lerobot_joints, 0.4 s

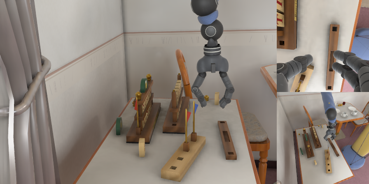R joints 82 51 -111 118 -69 -15 -10, 580 -284 131, -4 0 -100, -96 26 3, 45, tips 0 -35 177, 15 33 178, -15 33 178. Torso joints 857. Base. Camera 978 854 541, -10 -95 -29, -99 12 -5
{"j1.pos": 82.5, "j2.pos": 51.0, "j3.pos": -110.6, "j4.pos": 117.7, "j5.pos": -69.2, "j6.pos": -14.6, "j7.pos": -10.0, "grip.pos": 30, "thumb_x.pos": 0.0, "thumb_y.pos": -34.6, "thumb_z.pos": 176.8, "index_x.pos": 15.2, "index_y.pos": 33.4, "index_z.pos": 177.9, "middle_x.pos": -15.2, "middle_y.pos": 33.2, "middle_z.pos": 177.9, "t1.pos": 857.4, "forward.pos": 0.0, "left.pos": 0.0, "turn_left.pos": 0.0}

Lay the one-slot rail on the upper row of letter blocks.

{"j1.pos": 78.7, "j2.pos": 45.3, "j3.pos": -110.5, "j4.pos": 118.7, "j5.pos": -68.8, "j6.pos": -18.9, "j7.pos": -4.6, "grip.pos": 30, "thumb_x.pos": 0.0, "thumb_y.pos": -34.6, "thumb_z.pos": 176.9, "index_x.pos": 15.2, "index_y.pos": 33.1, "index_z.pos": 177.8, "middle_x.pos": -15.2, "middle_y.pos": 33.0, "middle_z.pos": 177.8, "t1.pos": 857.3, "forward.pos": 0.0, "left.pos": 0.1, "turn_left.pos": 0.0}
